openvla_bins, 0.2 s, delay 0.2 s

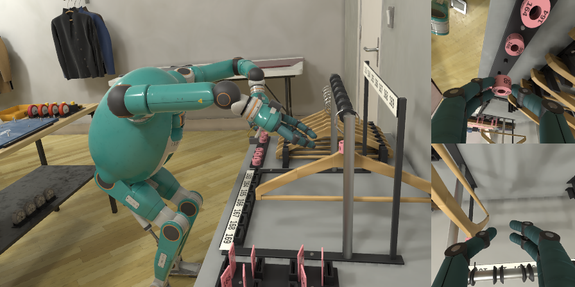R 232 -7 946, 87 48 1, 19 -36 91, 20, tips 0 -19 146, 12 19 147, -12 18 146. L 193 -72 1614, 7 97 -23, 100 -6 7, 24, tips 0 20 145, 12 -21 146, -12 -21 146. Base. Camera 547, -10 -94 -33

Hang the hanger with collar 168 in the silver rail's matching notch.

137 122 165 129 126 128 41 128 128 128 128 128 128 128 128 128 128 116 128 128 107 148 19 128 128 128 128 128 128 128 128 128 128 128 128
